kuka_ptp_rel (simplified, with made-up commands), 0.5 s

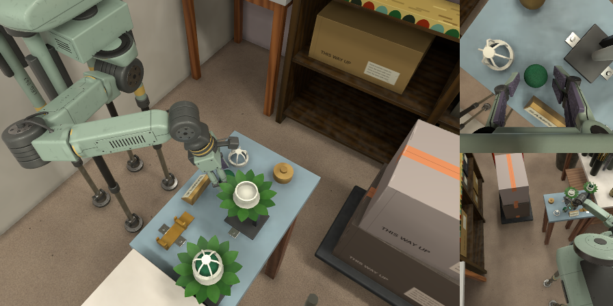R joints 82 101 -75 120 -74 77 3, 667 -87 879, 27 21 -94, 61 -79 0, 62. Torso joints 563. Base. Camera 960 -496 1669, -33 49 -81, 84 54 -1

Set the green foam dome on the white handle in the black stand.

PTP_REL {A1 -0.09, A2 -0.04, A3 -0.11, A4 -0.10, A5 -0.08, A6 -0.04, A7 -0.03}
GRIP(41.4)
